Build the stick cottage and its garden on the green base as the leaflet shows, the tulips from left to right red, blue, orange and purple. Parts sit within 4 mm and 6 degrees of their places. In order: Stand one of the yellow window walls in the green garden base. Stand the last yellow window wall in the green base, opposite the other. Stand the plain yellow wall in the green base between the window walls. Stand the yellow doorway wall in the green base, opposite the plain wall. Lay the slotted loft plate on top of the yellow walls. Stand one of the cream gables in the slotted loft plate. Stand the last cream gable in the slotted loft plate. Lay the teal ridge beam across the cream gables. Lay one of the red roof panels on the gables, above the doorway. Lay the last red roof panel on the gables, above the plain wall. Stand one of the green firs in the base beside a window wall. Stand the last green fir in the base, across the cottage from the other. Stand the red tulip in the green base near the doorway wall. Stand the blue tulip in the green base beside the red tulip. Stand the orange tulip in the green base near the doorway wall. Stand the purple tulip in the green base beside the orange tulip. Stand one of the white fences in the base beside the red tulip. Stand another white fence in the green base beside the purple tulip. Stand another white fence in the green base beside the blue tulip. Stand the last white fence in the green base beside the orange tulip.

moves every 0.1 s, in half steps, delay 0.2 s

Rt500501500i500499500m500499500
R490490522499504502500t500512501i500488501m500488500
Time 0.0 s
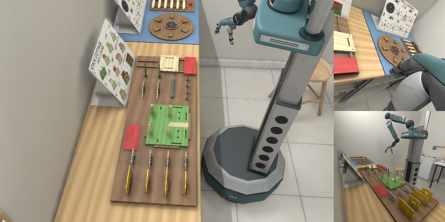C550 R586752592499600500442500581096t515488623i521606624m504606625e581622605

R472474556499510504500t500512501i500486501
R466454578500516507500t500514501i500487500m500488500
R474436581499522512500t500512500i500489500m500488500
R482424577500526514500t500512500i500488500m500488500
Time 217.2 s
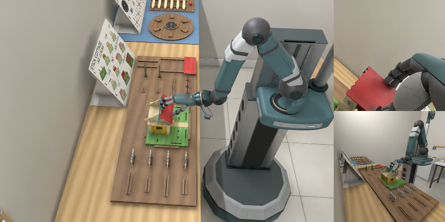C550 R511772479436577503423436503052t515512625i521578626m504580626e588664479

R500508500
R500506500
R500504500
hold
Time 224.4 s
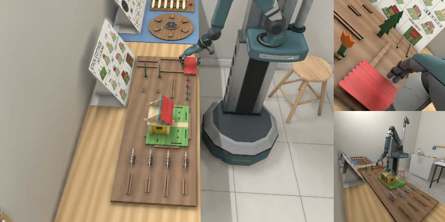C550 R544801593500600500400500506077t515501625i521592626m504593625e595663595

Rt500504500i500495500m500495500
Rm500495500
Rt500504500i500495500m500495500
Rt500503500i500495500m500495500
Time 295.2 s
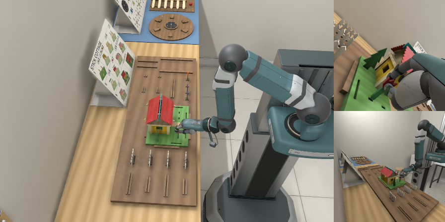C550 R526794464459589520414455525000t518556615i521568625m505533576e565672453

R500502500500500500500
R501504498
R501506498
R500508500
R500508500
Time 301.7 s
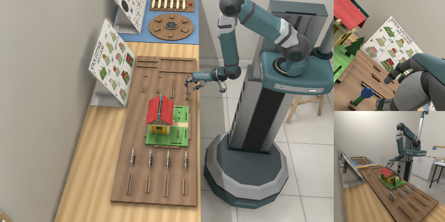C550 R541787534458590513412456519014t515529624i521576626m505540564e573665529

hold
hold
R499500497
R497502483497498498500
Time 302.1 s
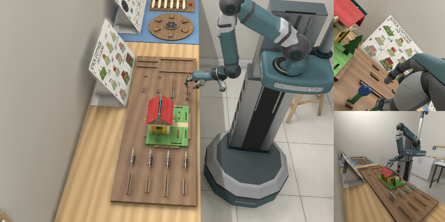C550 R541787534458590513412456519014t515529624i521576626m505540564e573665530

R495506472493496496500
R494506469491496496500
R496502481
hold
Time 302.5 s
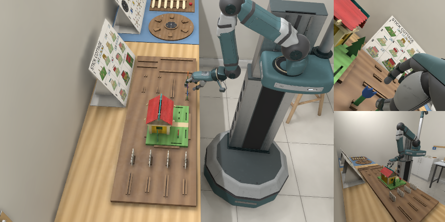C550 R541788531459591510411458518014t515529624i521576626m505540564e573665528

hold
R501522498
R499542497
R499550497
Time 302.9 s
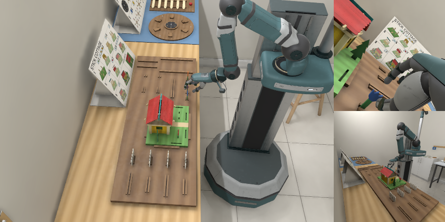C550 R540788529460591507411459519014t515529624i521576626m505540564e572665526

R498542499
R503526499
hold
R500500500
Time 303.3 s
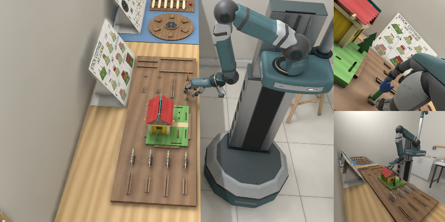C550 R540796528460591507411459519014t515529624i521576626m505540564e568675527

hold
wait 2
Rt499506500i500496500
Rt501513496
Rt501513496i500496500
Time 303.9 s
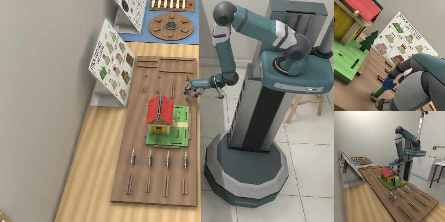C550 R540798528460591507411459519014t515529624i521576626m505540564e567676527

Rt502512496i500495500
Rt502512495
Rt502512495
Rt502511494
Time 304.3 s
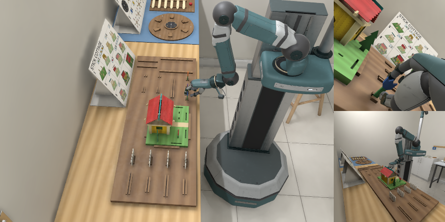C550 R540798529460591507411459519000t516542621i521570626m505540564e567676527

Rt502510494
Rt502509495
Rt502507496i499498499
Rt502505498i499496499
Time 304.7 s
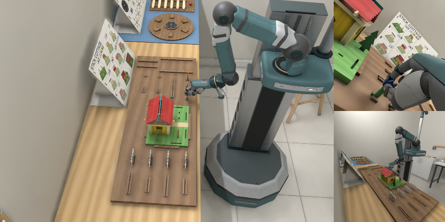C550 R540798529460591507411459519000t519556614i521569626m505540564e567676527

Ri499494499
R500498500i500493499
R500484500
R500466500
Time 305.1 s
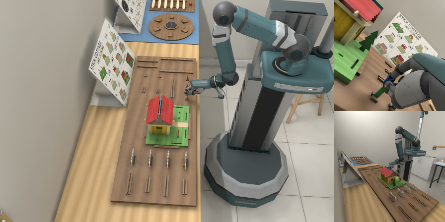C550 R540798529460591507411459519000t520559613i521570626m505541564e567676527

R500440500
R500424500
R500444500
R500476500
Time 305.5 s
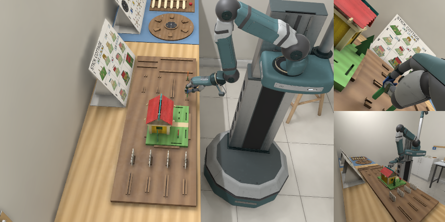C550 R540793529460591507411459519000t520559613i521569626m505541564e570668527

hold
hold
hold
B507500501
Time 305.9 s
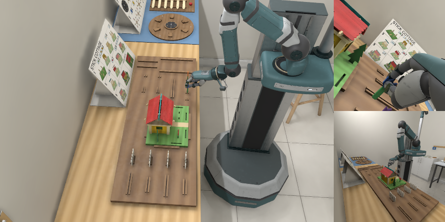C550 R540784529460591507411459519000t520559613i521569626m505541564e575660526

B520500503
B535500506
B547500509
B557501511
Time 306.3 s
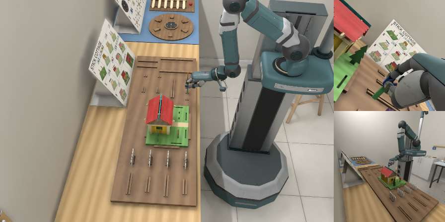C550 R540784526460591507411459519000t520559613i521569626m505541564e575660522

B562501512
B563501511
B560501510
R502500501 B554501509
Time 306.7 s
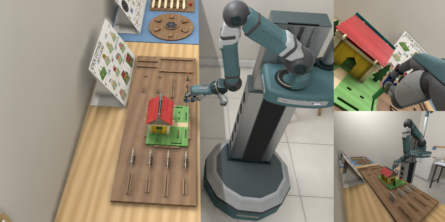C550 R537784500459591506410459516000t520559613i521569626m505541564e572660498

B543500506
B530500504
B515500503
R501500503498500499500
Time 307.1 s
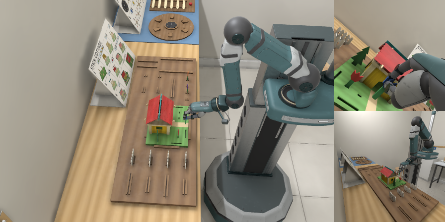C550 R536784474459591505410459513000t520559613i521569626m505541564e570660474

hold
hold
hold
hold
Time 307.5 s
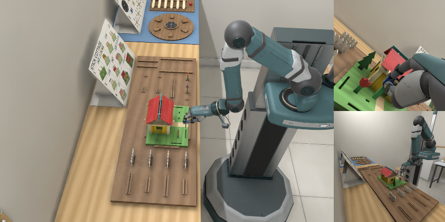C550 R535784471460591504410460513000t520559613i521569626m505541564e570660470

hold
R499502502
R487516505498502499500
R471536514499504497500
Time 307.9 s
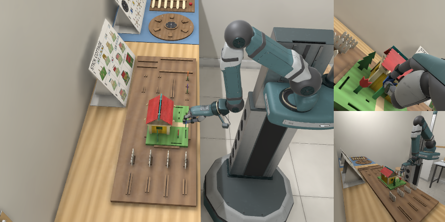C550 R535784470460591504410460513000t520559613i521569626m505541564e570660470

R467544516499504497500
R478530511
hold
hold
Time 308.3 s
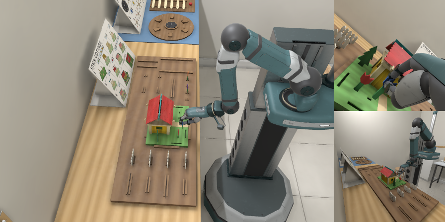C550 R531790473461592504409461515000t520559613i521569626m505541564e567665471

hold
R497500501
R490504500
R484508502
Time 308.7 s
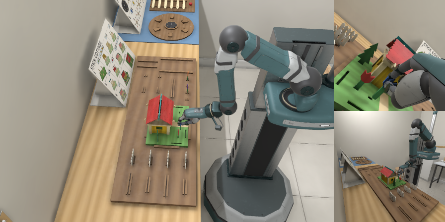C550 R530791473461592505409461515000t520559613i521569626m505541564e566666472

R487512501
R496512499
hold
R500502500500500500500
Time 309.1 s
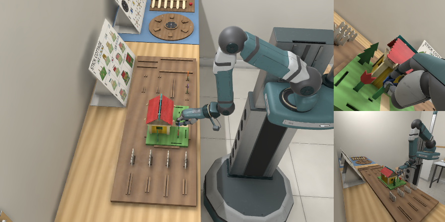C550 R527793474461592504409461515000t520559613i521569626m505541564e566668472

R500500500
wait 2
R500502500
R500504500
R498506499501500503500
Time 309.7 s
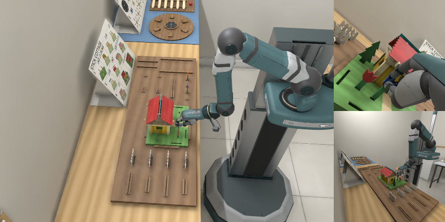C550 R527794473461592504409461515000t520559613i521569626m505541564e565669472

R500506500
R500508500
R500506500
R500504500
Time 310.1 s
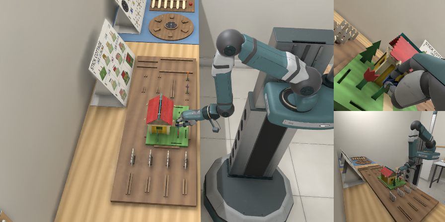C550 R527795473460592505410460515000t520559613i521569626m505541564e564670472

hold
hold
hold
R500502500
R500506500
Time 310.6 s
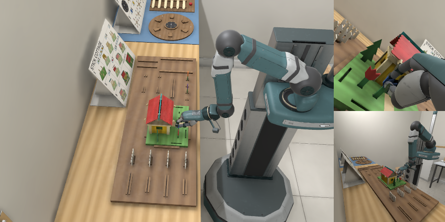C550 R527796473460592505410460515000t520559613i521569626m505541564e564672472

R500506500
R500506500
hold
hold
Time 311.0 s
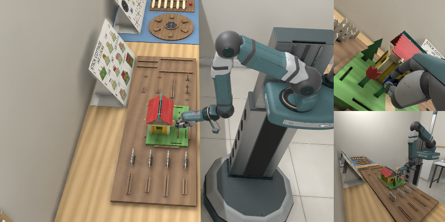C550 R527797473460592505410460515000t520559613i521569626m505541564e564672472

hold
Rt500494502i500504500
Rt500493503
Rt501492504
Rt499491504i500503500
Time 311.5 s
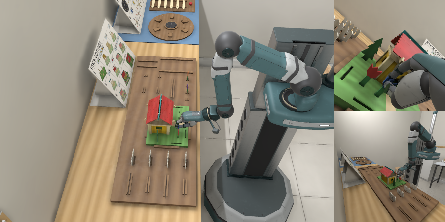C550 R527797473460592505410460515000t520559614i521570626m505541564e563673472

Rt498491504
Rt497491503
Rt497490503
Rt498490503
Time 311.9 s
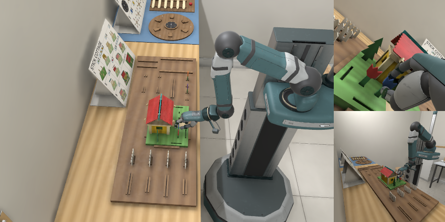C550 R527797473460592505410460515000t519547619i521575626m505541564e563673472

Rt498491503
Rt499493502
Rt499494502
hold
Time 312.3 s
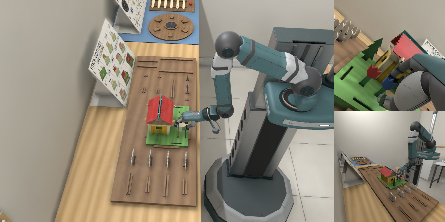C550 R527797473460592505410460515008t516535623i521575626m505541564e563673472

R500498500
R503484499
R506468502501500498500
R507458507
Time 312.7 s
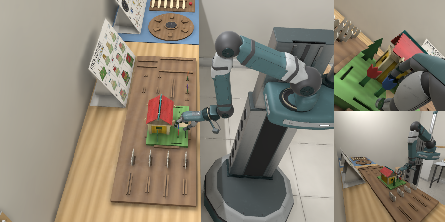C550 R527797473460592505410460515014t515529624i521575626m505541564e563673472

R510458510503502499500
R525468495503498499500
R539480478500496500500
R531490480500496500500
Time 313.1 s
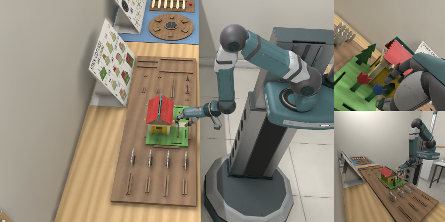C550 R529790475461592506410460515014t515529625i521575626m505541564e568665472

hold
R501500498
hold
hold
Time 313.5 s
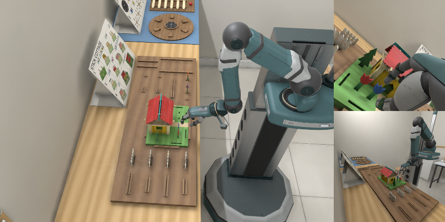C550 R534787472461592505409460513014t515529625i521575626m505541564e569662471

hold
B498500500
B490500499
B479500498
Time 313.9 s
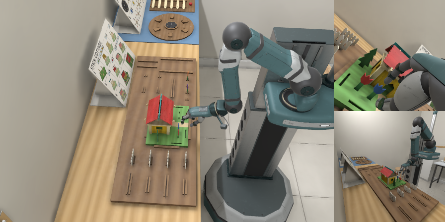C550 R534787471461592505409460513014t515529625i521575626m505541564e569662471

B468500497
B458500495
B449500494
B442500493
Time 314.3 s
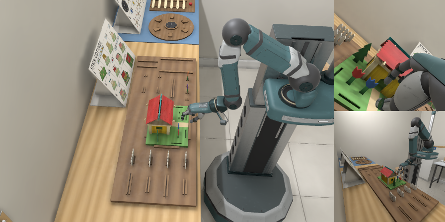C550 R535787477461592505409460513014t515529625i521575626m505541564e569662478

B436500493
B432501492
B430501492
B429501494
